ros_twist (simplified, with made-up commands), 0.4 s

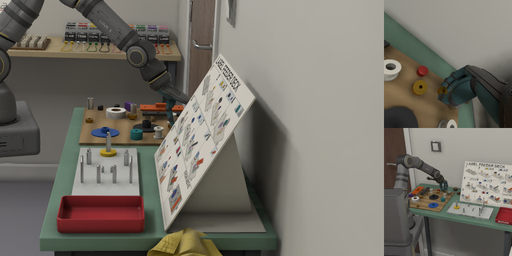R 533 -191 38, 0 0 -100, 87 -50 0, 14, tips 13 24 105, 20 51 106, 5 50 106. Base. Camera -42 -1750 541, 35 89 -29, 93 -35 5

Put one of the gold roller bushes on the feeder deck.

twist: {linear: {x: -0.133, y: -0.112, z: 0.076}, angular: {x: 0.00, y: 0.02, z: -0.22}}
gripper: {position: 0.000}
thumb: {thumb_x: 0.000, thumb_y: 0.000, thumb_z: 0.000}
index: {index_x: 0.000, index_y: 0.000, index_z: 0.000}
middle: {middle_x: 0.000, middle_y: 0.000, middle_z: 0.000}
cmd_vel: {linear: {x: 0.000, y: 0.000}, angular: {z: 0.000}}
